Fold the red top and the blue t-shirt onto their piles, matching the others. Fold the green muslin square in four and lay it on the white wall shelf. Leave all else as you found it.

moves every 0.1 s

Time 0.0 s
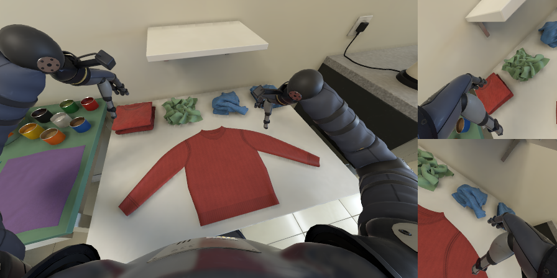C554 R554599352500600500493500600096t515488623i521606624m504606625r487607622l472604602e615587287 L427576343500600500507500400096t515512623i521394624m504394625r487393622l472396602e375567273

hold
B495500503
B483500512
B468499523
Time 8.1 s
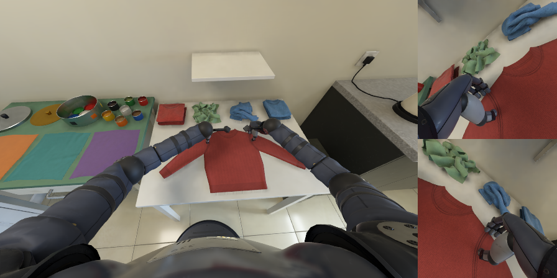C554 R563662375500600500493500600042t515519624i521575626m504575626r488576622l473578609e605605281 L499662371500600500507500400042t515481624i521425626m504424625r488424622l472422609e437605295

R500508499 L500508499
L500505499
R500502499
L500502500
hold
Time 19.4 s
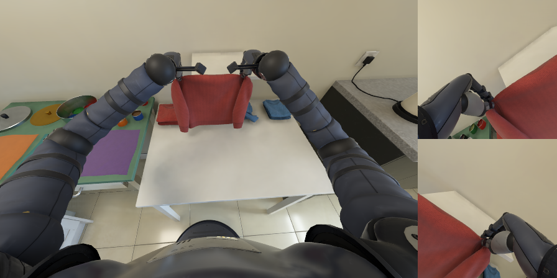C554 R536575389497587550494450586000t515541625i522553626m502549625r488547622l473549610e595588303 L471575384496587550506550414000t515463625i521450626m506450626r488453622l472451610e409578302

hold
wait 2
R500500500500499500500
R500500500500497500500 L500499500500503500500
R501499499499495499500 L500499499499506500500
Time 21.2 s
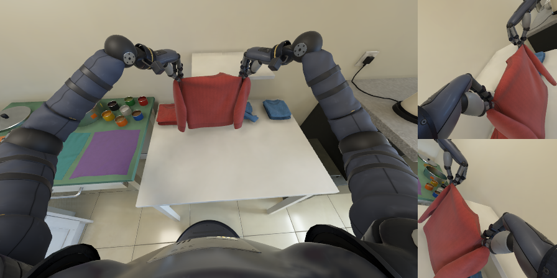C554 R536575386475592530432462562000t515541625i522553626m502549625r488547622l473549610e605579301 L472575382520592533440538429000t516463625i521450626m506451626r488453622l472451610e396571296

R501499499497482497500 L500500499497517502500
R500499499497483498500 L500500499497517502500
R500500499498483498500 L500499499497517502500
R500500499498483497500 L500499498497517502500
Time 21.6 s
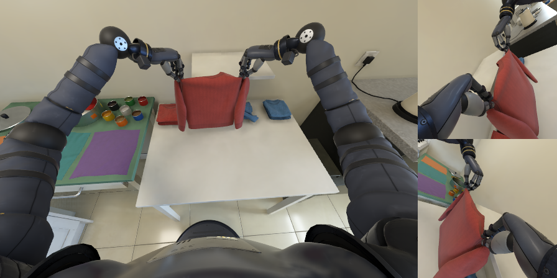C554 R536575385472594520417466544000t515541625i522553627m502549625r488547622l473549610e601576305 L472575381524594523423533445000t516462625i521450626m506451626r488453622l472451610e399569298

R500500498498483497500 L500499498498517502500
R500499498498483498500 L500500499498518502500
R500499499497483498500 L500500499497518502500
R500499500497483497500 L500499499497517502500
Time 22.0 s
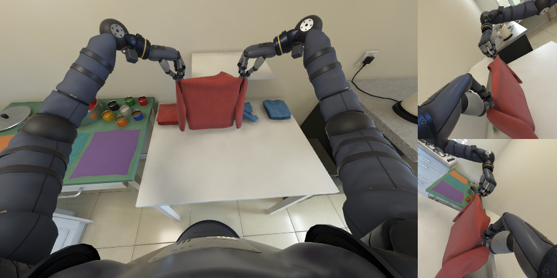C554 R536575385472595509407470522000t515541625i522553627m502549625r488547622l473549610e594572310 L472575380527596513411530466000t516462625i521450626m506451626r488453622l472451610e405567303

R500500499498484497500 L500500499498516503500
R500500498498485497500 L500500499498515502500
R500499498499488498500 L500499499498511502500
R500498499499492499500 L500499499499508501500
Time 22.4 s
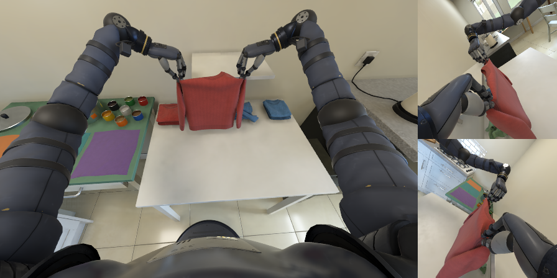C554 R536575384474596501404473504000t515541625i522553627m502549625r488547622l473549610e587566315 L472575380526596505405526483000t516462625i521449626m506451626r488453622l472451610e412563307

L500499499
hold
hold
hold
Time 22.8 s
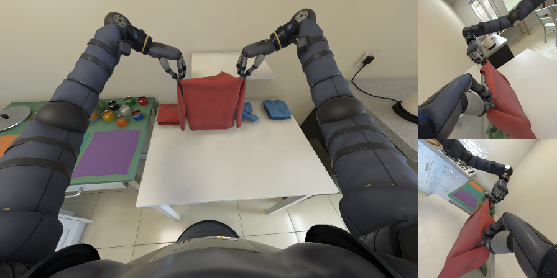C554 R536575384474596501404474502000t515541625i522553627m502549625r488547622l473549610e586564316 L473575379526596504405527485000t516462625i521449626m506451626r488453622l472451610e414562308

hold
hold
hold
R500500500500499500500
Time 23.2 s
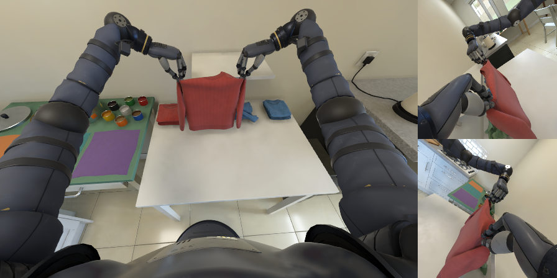C554 R536575384474597500404474502000t515541625i522553627m502549625r488547622l473549610e586564316 L473575379526596504405527485000t516462625i521449626m506451626r488453622l472451610e414562307

hold
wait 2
R501499499
hold
hold
